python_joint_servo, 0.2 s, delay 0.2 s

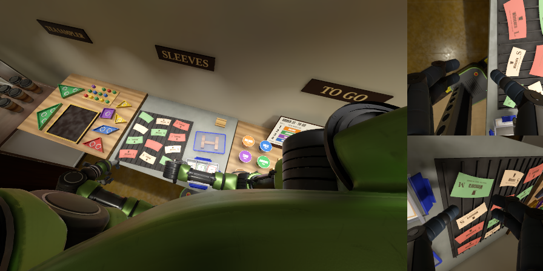R joints -64 -4 97 -16 -100 -2, 316 131 98, 43 40 -81, 22 82 52, 47, tips 0 -33 145, 12 32 147, -12 32 147. L joints 54 -16 128 40 -101 98, 314 421 217, 9 13 -99, 80 -61 -1, 45, tips 0 32 145, 12 -31 146, -12 -30 147. Torso joints 831. Base. Camera 90 -13 954, 40 -10 -91, -23 -97 0
right.servo_j([-1.121, -0.069, 1.691, -0.271, -1.738, -0.030])
right.gripper.move(0.047)
right.move_thumb(0.000, -0.033, 0.145)
right.move_index(0.012, 0.032, 0.147)
right.move_middle(-0.012, 0.032, 0.147)
left.servo_j([0.935, -0.275, 2.239, 0.706, -1.764, 1.712])
left.gripper.move(0.045)
left.move_thumb(0.000, 0.032, 0.145)
left.move_index(0.012, -0.031, 0.146)
left.move_middle(-0.012, -0.030, 0.147)
torso.move(0.831)
base.move(0.000, 0.000, 0.000)

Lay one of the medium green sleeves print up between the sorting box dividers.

right.servo_j([-1.118, 0.143, 1.413, -0.543, -1.795, -0.871])
right.move_index(0.012, 0.032, 0.146)
right.move_middle(-0.012, 0.032, 0.146)
left.move_thumb(0.000, 0.033, 0.145)
left.move_index(0.012, -0.031, 0.147)
left.move_middle(-0.012, -0.031, 0.147)
